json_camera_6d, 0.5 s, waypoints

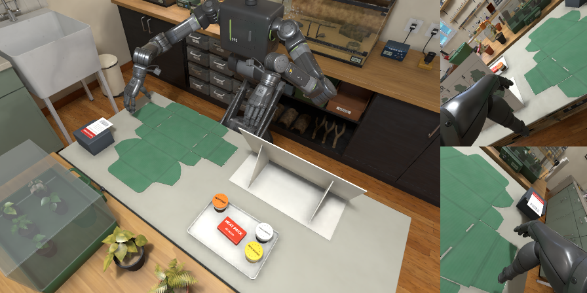R -385 -207 1238, 4 60 80, -58 67 -47, 96, tips 15 -12 123, 21 106 124, 4 106 125, -13 107 122, -28 104 102. L 136 -127 1045, -1 66 75, 58 -61 54, 96, tips 15 12 123, 21 -106 124, 4 -106 125, -13 -107 122, -28 -104 102. Base. Camera 1660, 1 -67 -75
{"right": {"position": [-0.385, -0.207, 1.238], "rotation": [0.816, 0.439, -0.376, -0.576, 0.668, -0.471], "gripper": 0.096, "thumb": [0.015, -0.012, 0.123], "index": [0.021, 0.106, 0.124], "middle": [0.004, 0.106, 0.125], "ring": [-0.013, 0.107, 0.122], "little": [-0.028, 0.104, 0.102]}, "left": {"position": [0.136, -0.127, 1.045], "rotation": [-0.818, -0.436, 0.375, 0.575, -0.612, 0.543], "gripper": 0.096, "thumb": [0.015, 0.012, 0.123], "index": [0.021, -0.106, 0.124], "middle": [0.004, -0.106, 0.125], "ring": [-0.013, -0.107, 0.122], "little": [-0.028, -0.104, 0.102]}, "base": [0.000, 0.000, 0.000]}

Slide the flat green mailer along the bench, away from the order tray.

{"right": {"position": [-0.385, -0.195, 1.250], "rotation": [0.816, 0.434, -0.381, -0.575, 0.672, -0.467], "gripper": 0.096, "thumb": [0.015, -0.012, 0.123], "index": [0.021, 0.106, 0.124], "middle": [0.004, 0.106, 0.125], "ring": [-0.013, 0.107, 0.122], "little": [-0.028, 0.104, 0.102]}, "left": {"position": [0.046, -0.100, 1.014], "rotation": [-0.817, -0.434, 0.379, 0.576, -0.606, 0.549], "gripper": 0.096, "thumb": [0.015, 0.012, 0.123], "index": [0.021, -0.106, 0.124], "middle": [0.004, -0.106, 0.125], "ring": [-0.013, -0.107, 0.122], "little": [-0.028, -0.104, 0.102]}, "base": [0.000, 0.000, 0.000]}
